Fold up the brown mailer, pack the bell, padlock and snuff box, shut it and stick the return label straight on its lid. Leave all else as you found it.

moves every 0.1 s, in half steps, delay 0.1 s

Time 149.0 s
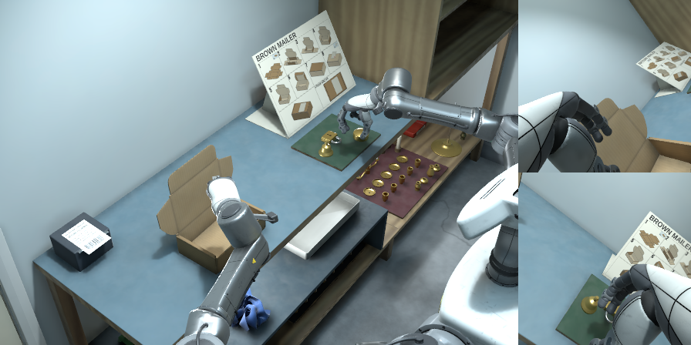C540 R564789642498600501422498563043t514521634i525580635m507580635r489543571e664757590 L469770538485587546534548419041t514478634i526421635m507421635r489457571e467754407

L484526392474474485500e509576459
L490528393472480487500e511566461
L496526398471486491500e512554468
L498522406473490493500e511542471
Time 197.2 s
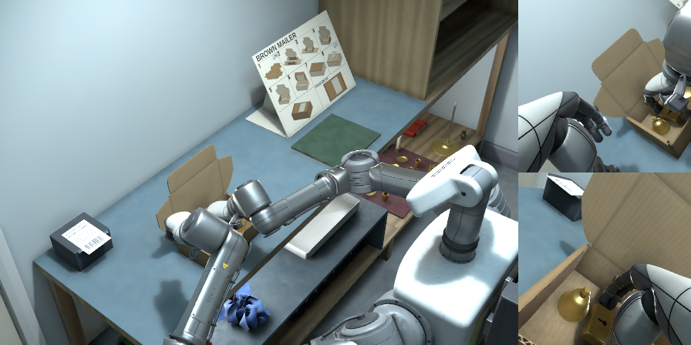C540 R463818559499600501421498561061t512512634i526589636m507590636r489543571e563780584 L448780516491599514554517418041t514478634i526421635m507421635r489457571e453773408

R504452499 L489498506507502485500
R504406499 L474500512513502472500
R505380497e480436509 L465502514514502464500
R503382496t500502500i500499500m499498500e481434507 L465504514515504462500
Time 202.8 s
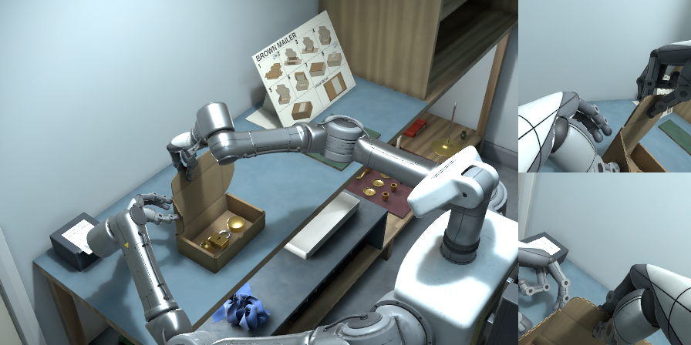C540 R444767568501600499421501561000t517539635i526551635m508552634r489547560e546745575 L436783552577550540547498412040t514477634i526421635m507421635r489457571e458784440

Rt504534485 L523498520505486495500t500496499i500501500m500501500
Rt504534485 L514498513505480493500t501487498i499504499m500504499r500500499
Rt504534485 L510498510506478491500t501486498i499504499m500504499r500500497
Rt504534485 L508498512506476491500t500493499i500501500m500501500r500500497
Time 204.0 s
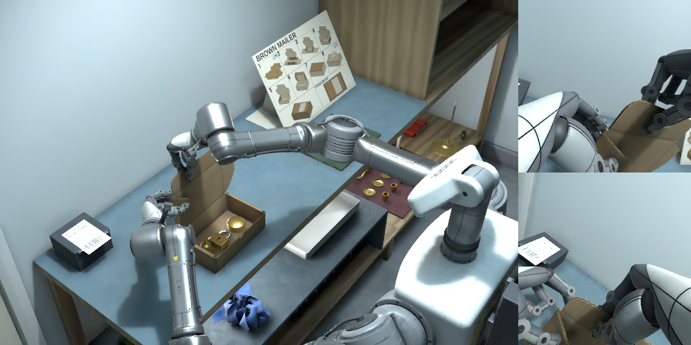C540 R444767568501600499421501561000t517539635i526551635m508552634r489547560e546745575 L439783559559540570577498436027t515469633i525426634m507427634r489456567e464798433

Rt504534485 Lt500496499i500501500m500501500
Rt504534485 Lt500496499i500502500m500502500
Rt504534485 Lt500495499i500502500m500502500
Rt504534485 Lt500494499i500503500m500502500r500500499
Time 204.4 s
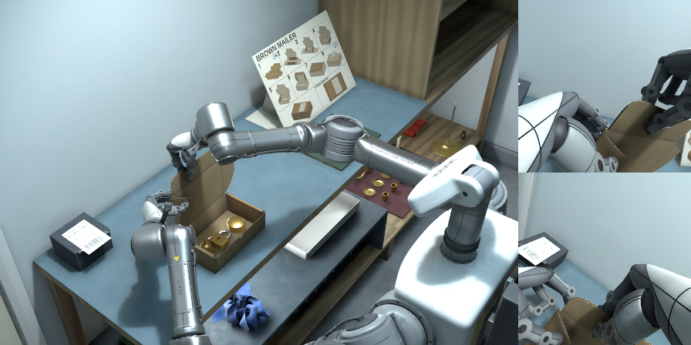C540 R444767568501600499421501561000t517539635i526551635m508552634r489547560e546745575 L439783559559540570577498436024t516468633i525428634m507428634r489456568e464798433

Rt504534485 Lt500492499i500503500m500502500
Rt504534485 Lt500491498i500503500m500503499
Rt504534485 Lt500490497i500504499m500504499r500500499
Rt504534485 Lt500490497i500504499m500504499r500500499
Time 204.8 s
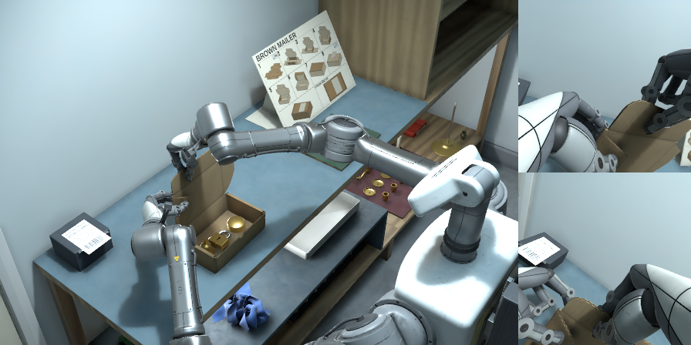C540 R444767568501600499421501561000t517539635i526551635m508552634r489547560e546745575 L440783559559540570577498436016t516464633i525432634m506432633r489456567e464798433

Rt504534485 Lt500489497i500504499m500504499r500500498
Rt504534485 Lt500490497m500503499
Rt504534485 Lt500489497i499503500m500503500
Rt504534485 Lt500489497i499504500m500503500r500499499
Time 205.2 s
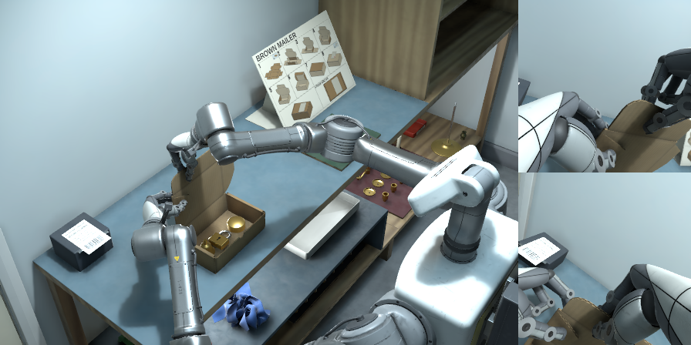C540 R444767568501600499421501561000t517539635i526551635m508552634r489547560e546745575 L440783559559540570577498436006t517458632i525436633m506436632r489456565e464798433

Rt504534485 Lt500488496i499504499m500504499
Rt504534485 Lt501487496i500505499m500505499
R504520501t504534485 L498498502t501485494i500506498m500505498r500500499
R504516501t504534485 L495498503t501484493m500505498
Rt504534485 L495498505t501482493i499507498m499506498r500500499
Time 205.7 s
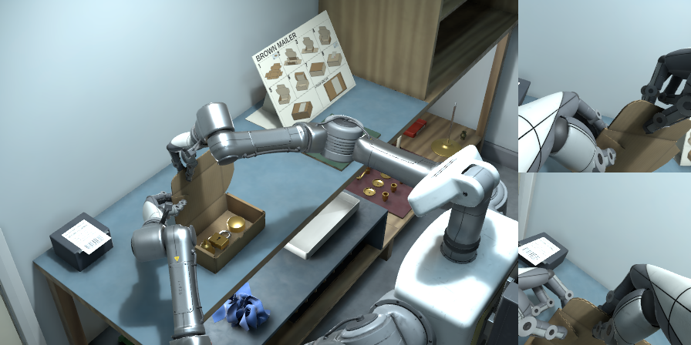C540 R444767568501600499421501561000t517539635i526552635m508552634r489547560e546745575 L440783559559540570577498436003t517457632i525438634m507439633r489455564e464798433

Rt504534485 Lt502480492
R504514499t504534485 Lt502479491i499507498m500506498r500499499
Rt504534485 Lt502477490m500506497
Rt504534485 Lt502476489i499507497
Rt504534485 Lt503475489i499508497m499507497r500500499
Rt504534485 Lt503474488
Rt504534485 Lt503473487i498509496m500507496r500500499
Rt504534485 Lt503473487m500508496
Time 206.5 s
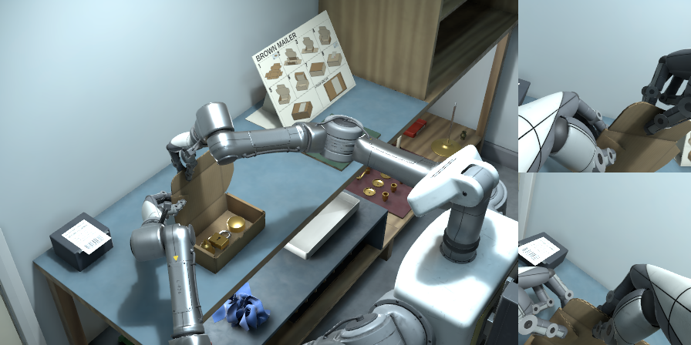C540 R444767568501600499421501562000t517539635i526552635m508552634r489547560e546745575 L439783559559540570577498436001t517457633i524440634m507440633r489453561e464798433

Rt504534485 Lt503473487r500499499
Rt504534485 Lt503475489i499508497m499507497
Rt504534485 L500500500t501487495i500504498m500503498
Rt504534485 L502500498t500500499i501500500m501500500r500501501
Rt504534485 L505498497t500501500i499500500m501500500
Rt504534485 L507498495498500498500i499500500
Rt504534484 L507498493m499500500
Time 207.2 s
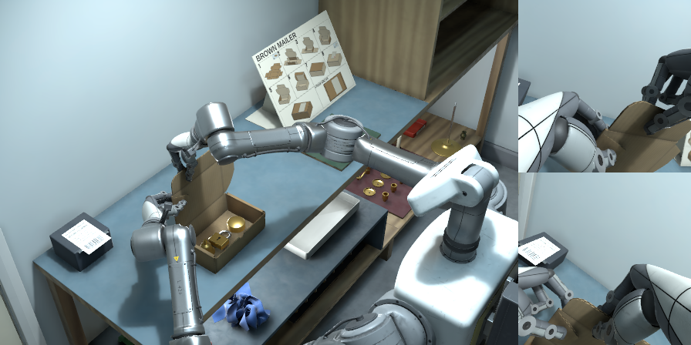C540 R444767568501600499421501561000t517539635i526551635m508552634r489547560e546745575 L440783558559540570577498436006t517460633i525438634m507438634r489454561e464798432

Rt504534484 L507500493i500501499m499501499
Rt504534484 L489496472498500500500t500502499i500498499m499499498
Rt504533486i496489495 L460488440t499509500i500493500m500494499r500501503
R502510502t502516495i497494498m498495497 L442476427498500502500t497515500i500487500m500489499r500501506
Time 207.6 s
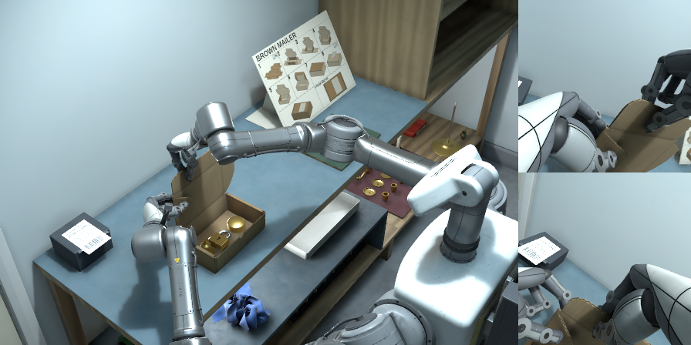C540 R444767568501600499421502561000t517539634i526551635m508552634r489547560e546745575 L438782554559541570577496436012t517462633i525433634m507433634r489454562e463797427

R502502500t500499500i499500500m500499500 L446464440493500507500t498512502i501487501m500488501r500502507
R502490500i499500500m501500500 L467454468483500513500t499504501i501496500m500496501r500501506
R504476501m501500500 L489450494474500520500t500502500i501498500m500498501
R507448505498498502500m500500499 L506448511470500523500t499504500i500497501m500497501r500500502
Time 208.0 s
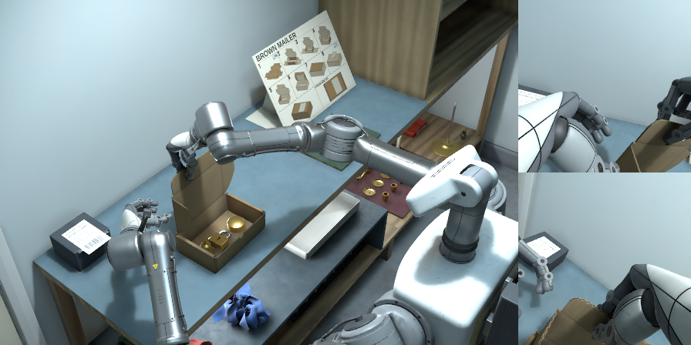C540 R444766568502600499421502561001t516536635i527552635m508553635r489547560e545744575 L428776544556550566578496437035t515474634i526422635m507423635r489456570e457787423

R512420514495496503500t500501499i500501500m500501499 L513446519469500525500t500502500i500500501m500499500
R521430542488494508500t500497499i500506501m500505499 L515446519467500527500t499503500i500499500m500498500
R532466573478488512500t499494499i500512500m500511500r500498505 L513446520467500525500i500501500
R542500599471486515500t499492500i500516501m500514501r500497507 L512446524469500525500
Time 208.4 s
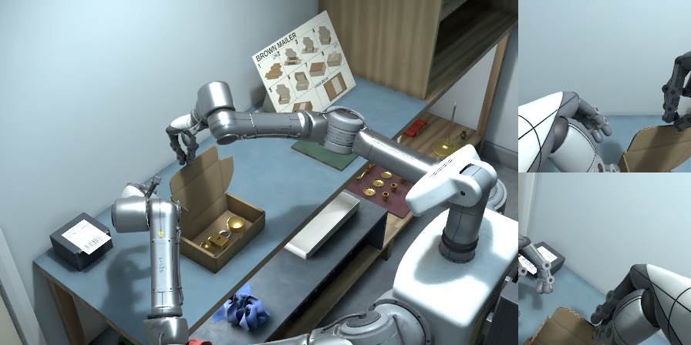C540 R446753573498600493419502558003t516535634i526553635m508556633r489547560e550740580 L429766547545572552578496438040t514477634i526421635m507421635r489456571e452770432

R544508607468484519500t499491500i500515500m499514501r500497507 L514448527469500525500
R543508603466484518500t499491500i499514500m499512501r500499506 L518452525469500527500
R544508599466484518500t498490500i500513500m499511501 L521456528469500527500
R540522584466486518500t499494500r500500503 L537464545469500525500
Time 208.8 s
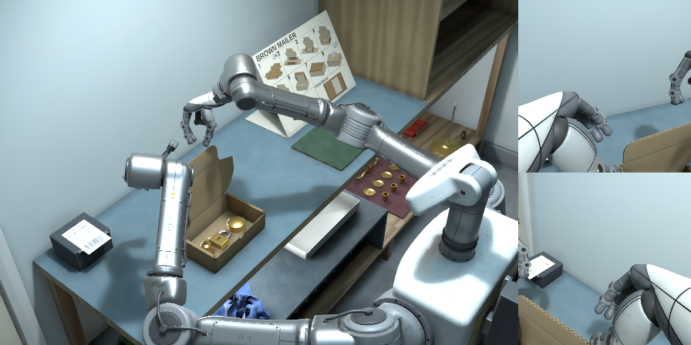C540 R454755594488595469412505547032t514524634i526572636m507573635r489544569e563747591 L431757551531589534579496439041t514478634i526421636m507420635r489456571e452754444

R533540565467490516500t500498500 L556470573472500523500
R528556548465492516500t500501500 L571478592472500523500e543432615
R526564539465494516500t500502500 L576486597474502524500
R527566533463494514500 L577488595474502524500
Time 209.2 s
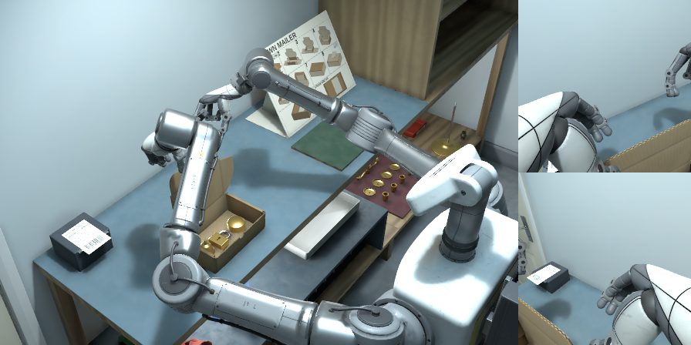C540 R460763606481582446408504539042t514521634i526579636m507579635r489543571e570758595 L442752566515598514580496440041t514478634i526421636m507420635r489456571e460740466

R525566531463494514500 L577490595474502522500
R525566531465492514500t500501500 L559492569483500517500
R523568530465492514500 L531496532492500509500
R506556503470494511500
